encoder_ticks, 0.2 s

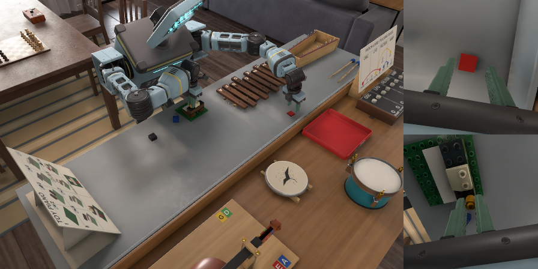R joints 129 10 -86 118 -83 92 11, 350 20 90, 0 1 -100, 99 11 1, 14. L joints 132 41 -104 57 85 -88 -79, 659 451 57, 2 26 -97, 100 -9 0, 47. Torso joints 295. Base. Camera 1292 -659 1039, -55 44 -71, 62 79 0
3518,2166,1075,3387,1098,3096,2178,14,3547,2515,860,2700,3017,1046,1145,47,295,0,0,2048

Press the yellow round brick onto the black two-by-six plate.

3513,2172,1070,3392,1092,3093,2177,0,3547,2515,860,2700,3017,1046,1145,47,295,0,0,2048
